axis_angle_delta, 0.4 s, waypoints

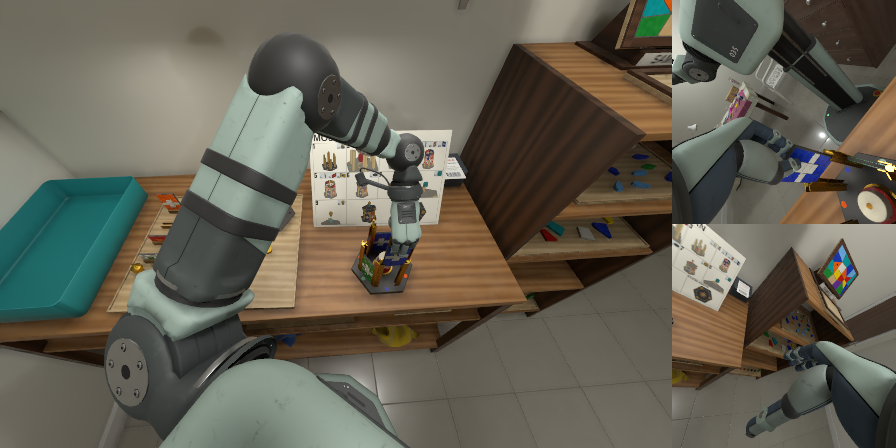R 404 -253 422, 1 0 -100, 100 0 1, 81, tips 13 -10 103, 18 89 104, 3 90 105, -11 90 102. L 431 87 216, 4 -8 -100, 83 56 -2, 1, tips 14 -31 104, 20 -45 105, 7 -44 105, -8 -36 46. Base. Head 33 53. Camera 116 40 684, 51 33 -80, 55 -84 0

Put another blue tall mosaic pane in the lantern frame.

right position: 0.0 0.0 0.0; rotation: -1.00 -0.04 0.00 0.1
left position: 0.0 0.0 -6.5; gripper: 0.0; thumb: 0.1 -1.8 -0.8; index: -0.2 0.8 -0.3; middle: -0.3 1.2 -0.7; ring: 0.0 0.0 0.0
base: 0.0 0.0 0.0
